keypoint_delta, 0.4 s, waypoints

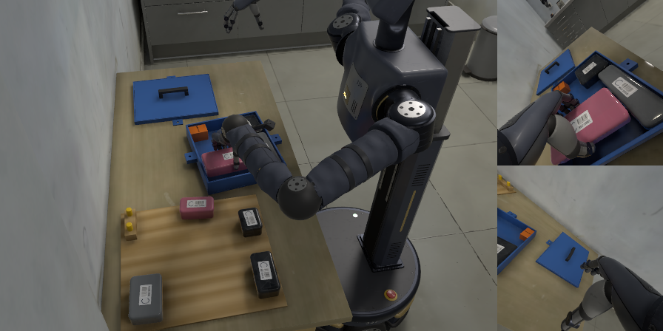R -13 776 1524, 0 100 0, -99 0 -17, 96, tips 15 -12 123, 21 106 124, 4 106 125, -13 107 122, -28 104 102. L -49 965 1061, 0 100 0, 29 0 -96, 71, tips 15 -5 124, 21 -91 126, 4 -91 125, -12 -91 122, -28 -86 109. Base. Camera 1040, 0 69 73, 100 0 0

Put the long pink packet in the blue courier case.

R500500500t500500500 L500533500495499514505499486t500470496i499517500m500511499r500504500l500499500 B500500500
